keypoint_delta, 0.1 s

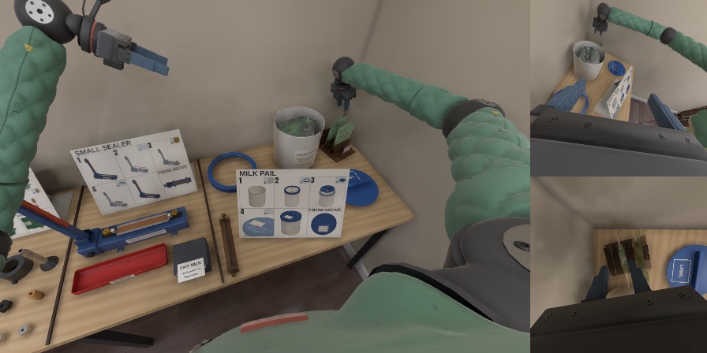R 378 612 945, 29 94 18, 54 0 -84, 36. L -251 245 555, 83 52 20, 36 -22 -91, 110. Base. Head -20 50. Camera 876, 0 77 63, 100 0 0

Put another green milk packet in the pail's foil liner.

R516506503499499501500500502 L500500500500500500500500500 B500500500
